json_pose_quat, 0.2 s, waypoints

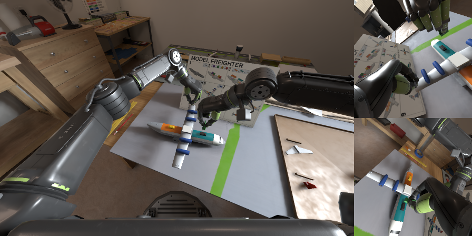R 386 -113 163, -3 0 -100, 43 90 -1, 0, tips 16 40 124, 17 53 125, 7 45 63, -10 43 56, -22 42 51. L 557 -78 127, 0 0 -100, 24 97 0, 0, tips 15 -42 123, 24 -51 125, 6 -50 125, -10 -42 60, -21 -41 54. Base. Head 0 49. Camera 100 -3 531, 65 0 -76, 0 -100 0
{"right": {"position": [0.386, -0.113, 0.163], "rotation": [0.013, -0.222, -0.975, 0.004], "gripper": 0.000, "thumb": [0.016, 0.040, 0.124], "index": [0.017, 0.053, 0.125], "middle": [0.007, 0.045, 0.063], "ring": [-0.010, 0.043, 0.056], "little": [-0.022, 0.042, 0.051]}, "left": {"position": [0.557, -0.078, 0.127], "rotation": [0.001, -0.121, -0.993, -0.001], "gripper": 0.000, "thumb": [0.015, -0.042, 0.123], "index": [0.024, -0.051, 0.125], "middle": [0.006, -0.050, 0.125], "ring": [-0.010, -0.042, 0.060], "little": [-0.021, -0.041, 0.054]}, "base": [0.000, 0.000, 0.000], "head": [-0.001, 0.860]}

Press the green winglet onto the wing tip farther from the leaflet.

{"right": {"position": [0.362, -0.091, 0.160], "rotation": [0.019, -0.067, -0.998, -0.001], "thumb": [0.018, 0.050, 0.120], "index": [0.018, 0.043, 0.121], "middle": [0.006, 0.045, 0.062], "little": [-0.021, 0.041, 0.051]}, "left": {"position": [0.557, -0.076, 0.115], "rotation": [-0.001, -0.120, -0.993, -0.001], "thumb": [0.015, -0.045, 0.123], "index": [0.023, -0.048, 0.125], "middle": [0.006, -0.049, 0.124], "ring": [-0.010, -0.042, 0.059]}}
